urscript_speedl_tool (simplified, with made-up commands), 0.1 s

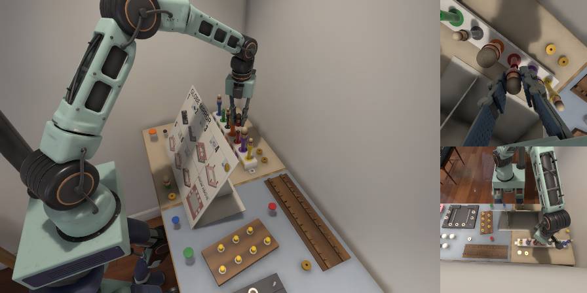R 69 560 718, 0 100 0, 96 0 -28, 24. Base. Camera 714, 0 70 71, 100 0 0

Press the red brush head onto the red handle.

speedl(in_tool([0.001, 0.008, 0.033, 0.00, 0.00, 0.00]), a=5)
rq_move(230)
set_base([0.000, 0.000, 0.00])
